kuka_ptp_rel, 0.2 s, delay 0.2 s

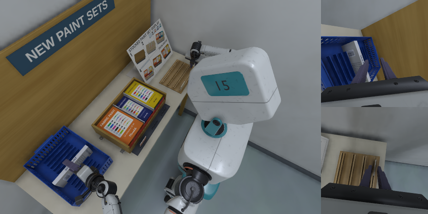R joints 103 94 -111 100 -112 85 -81, 346 -624 62, 0 -33 -94, -100 1 0, 22. L joints 95 89 -109 125 16 -40 -21, 559 394 192, 92 3 -40, 39 -16 90, 45. Torso joints 393. Base. Camera 136 373 1057, 21 -47 -85, -87 -49 5

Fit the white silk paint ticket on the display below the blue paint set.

R: PTP_REL {A1 -0.38, A2 -0.10, A3 -0.26, A4 -0.35, A5 -0.03, A6 -0.69, A7 -0.01}
